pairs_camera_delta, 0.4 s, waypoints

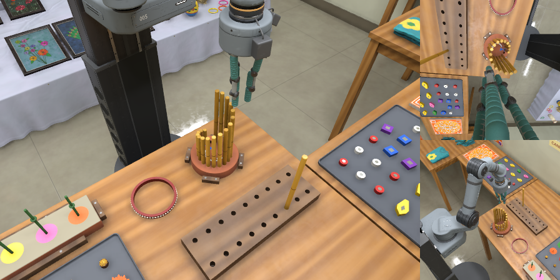R 69 -103 728, 1 66 75, -100 -3 4, 24. Base. Camera 752, -1 -66 -75

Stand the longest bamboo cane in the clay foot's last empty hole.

position x=+103 y=+93 z=-89 rotation rx=-0.4 ry=+0.2 rz=-0.2
